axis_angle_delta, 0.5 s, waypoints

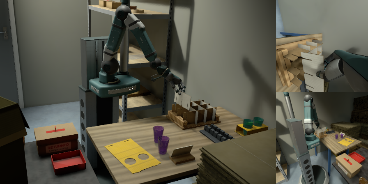R 434 286 180, 75 -9 -66, 3 99 -10, 0, tips 16 39 124, 21 53 125, 4 51 125. Base. Camera 1627 -834 760, -78 53 -34, 55 84 4

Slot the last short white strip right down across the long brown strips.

position: -0.1 -0.2 -3.9; rotation: 0.92 0.39 0.04 0.1; thumb: 0.1 1.4 -0.6; index: -0.1 -0.9 -0.4; middle: 0.1 -0.6 -0.3
base: 0.0 0.0 0.0
